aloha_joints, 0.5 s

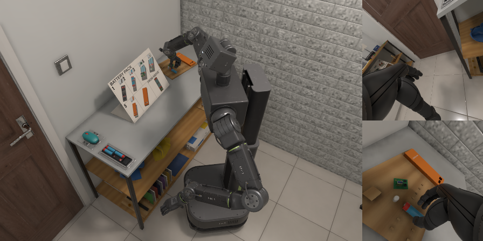R joints 26 95 -72 66 90 -61 121, 216 -725 808, 18 14 -97, -78 -59 -22, 24, tips 13 21 104, 20 58 106, 6 57 105, -8 34 55, -18 33 50. L joints -36 58 -5 123 13 -42 48, 331 330 732, 0 0 -100, -100 0 0, 81, tips 13 10 103, 18 -89 104, 3 -89 105, -11 -90 102, -24 -88 86. Torso joints 712. Base. Camera 349 996 2116, -7 -67 -74, -99 12 -1
[-0.637, 1.012, -0.092, 2.145, 0.228, -0.741, 0.837, 1.00, 0.013, 0.010, 0.103, 0.018, -0.089, 0.104, 0.003, -0.089, 0.105, -0.011, -0.090, 0.102, -0.024, -0.088, 0.086, 0.456, 1.654, -1.253, 1.159, 1.576, -1.068, 2.110, 0.30, 0.013, 0.021, 0.104, 0.020, 0.058, 0.106, 0.006, 0.057, 0.105, -0.008, 0.034, 0.055, -0.018, 0.033, 0.050, 0.712, 0.000, 0.000, 0.000]

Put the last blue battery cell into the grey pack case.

[-0.637, 1.012, -0.092, 2.145, 0.228, -0.741, 0.838, 1.00, 0.013, 0.010, 0.103, 0.018, -0.089, 0.104, 0.003, -0.089, 0.105, -0.011, -0.090, 0.102, -0.024, -0.088, 0.086, 0.439, 1.594, -1.268, 1.105, 1.573, -1.031, 2.112, 0.30, 0.013, 0.021, 0.104, 0.020, 0.058, 0.105, 0.006, 0.056, 0.105, -0.008, 0.034, 0.055, -0.018, 0.033, 0.050, 0.712, 0.000, 0.000, 0.000]
